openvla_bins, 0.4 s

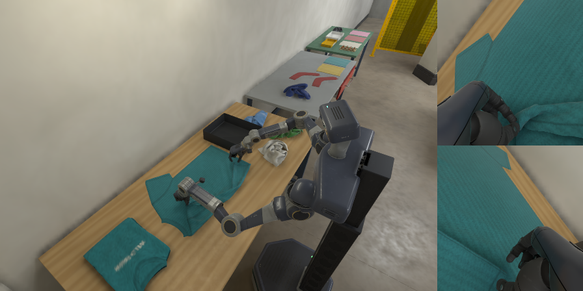R 112 102 1644, 0 76 64, -99 -7 9, 16, tips 15 25 125, 16 68 125, 7 44 74, -10 40 66, -21 39 59. L -185 330 1398, 12 86 50, 56 35 -75, 0, tips 16 -41 122, 16 -54 124, 7 -45 63, -10 -43 56, -22 -42 51. Base. Camera 1987, 0 -77 -64

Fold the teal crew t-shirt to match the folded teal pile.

125 136 135 128 128 128 44 128 128 128 128 128 128 128 128 128 128 128 128 128 128 128 128 128 128 128 128 128 0 128 128 128 128 128 128 128 128 128 128 128 128 128 128 128 128 128 128
